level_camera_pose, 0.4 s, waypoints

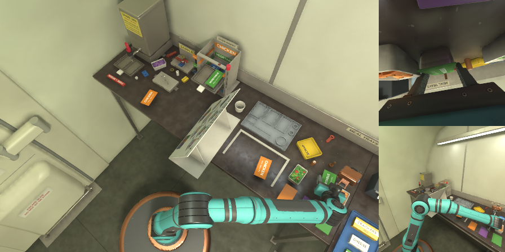R 585 1126 276, 39 61 68, -87 0 50, 66. Base. Camera 2041, -6 88 47, 100 6 0
R646782319539561568413500550066 B500500500

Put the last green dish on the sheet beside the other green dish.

R646781319539561568413500550053
